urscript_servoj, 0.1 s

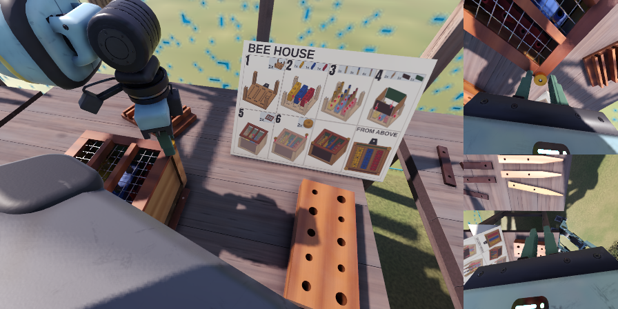R joints 161 64 -108 106 -67 105 101, 440 -366 301, 0 0 -100, -86 -51 0, 14. L joints 137 69 -99 133 100 -91 16, 376 289 162, 1 0 -100, 74 68 0, 33. Torso joints 384. Base. Head 29 52. Camera 189 36 481, 55 30 -78, 48 -88 0
servoj([2.8016, 1.1215, -1.8883, 1.8424, -1.1751, 1.8241, 1.7611]) # right
rq_move(222) # right
servoj([2.3862, 1.1995, -1.7275, 2.3137, 1.7417, -1.5876, 0.2802]) # left
rq_move(179) # left
set_torso([0.384])
set_base([0.000, 0.000, 0.0000])
set_head([0.5002, 0.8989])

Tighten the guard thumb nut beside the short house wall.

servoj([2.3862, 1.1990, -1.7257, 2.3151, 1.7425, -1.5889, 0.2912]) # left
set_base([0.000, 0.000, 0.0004])
